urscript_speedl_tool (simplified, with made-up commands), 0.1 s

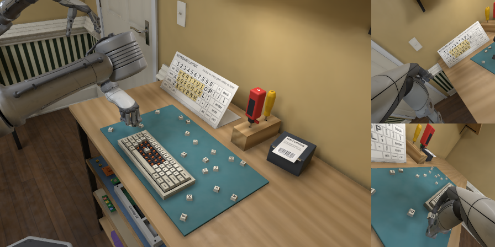R -177 628 859, 5 100 -3, 81 -5 -59, 4, tips 17 36 122, 18 65 124, 7 47 78, -11 44 70. L -398 381 1151, 0 100 0, -80 0 -60, 104, tips 9 10 133, 25 -112 135, 7 -113 135, -11 -113 131. Base. Camera 675, 3 58 81, 100 -5 0

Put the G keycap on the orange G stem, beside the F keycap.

right: speedl(in_tool([-0.016, 0.133, 0.005, 0.02, -0.04, 1.57]), a=5)
right: rq_move(249)
right: set_thumb([0.000, 0.000, 0.000])
right: set_index([0.000, 0.000, 0.000])
right: set_middle([0.000, 0.000, 0.000])
right: set_ring([0.000, 0.000, 0.000])
left: speedl(in_tool([0.000, 0.000, 0.000, 0.00, 0.00, 0.00]), a=5)
left: rq_move(0)
left: set_thumb([0.000, 0.000, 0.000])
left: set_index([0.000, 0.000, 0.000])
left: set_middle([0.000, 0.000, 0.000])
left: set_ring([0.000, 0.000, 0.000])
set_base([0.000, 0.000, 0.00])
